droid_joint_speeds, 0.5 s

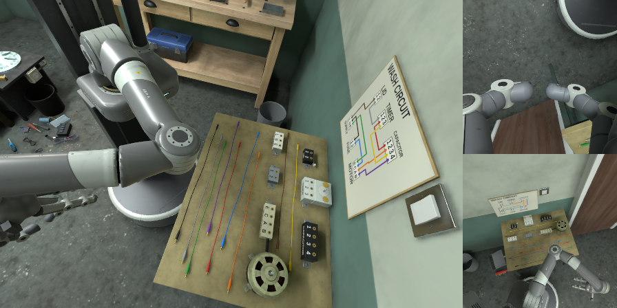R joints 2 97 -101 117 42 132 102, 291 -403 134, 0 2 -100, -2 100 2, 16, tips 0 -21 158, 30 124 158, 0 18 160, -30 124 158. Torso joints 776. Base. Camera 706 -200 760, -31 45 -84, 71 70 11

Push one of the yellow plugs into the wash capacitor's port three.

[0.04, -0.14, 0.11, 0.01, -0.15, -0.07, -0.18, 0.90, 0.000, 0.000, 0.000, 0.000, 0.000, 0.000, 0.000, 0.000, 0.000, 0.000, 0.000, 0.000, 0.000, 0.000, 0.000, 0.000]
